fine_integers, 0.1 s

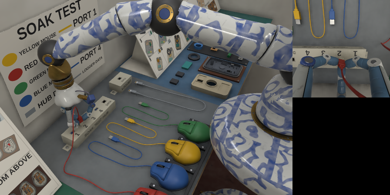R 619 191 55, -16 -2 -99, 49 87 -10, 8, tips 0 -15 133, 9 11 132, -5 4 128. Base. Camera 131 616 675, 37 -66 -65, -87 -49 0
61937,19119,5516,-7629,-28931,944,783,0,-1500,13290,916,1134,13151,-500,362,12767,0,0,0

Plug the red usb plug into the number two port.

61952,19113,5532,-7575,-28984,904,0,0,-1049,13040,865,184,12801,-755,455,12919,3,16,0
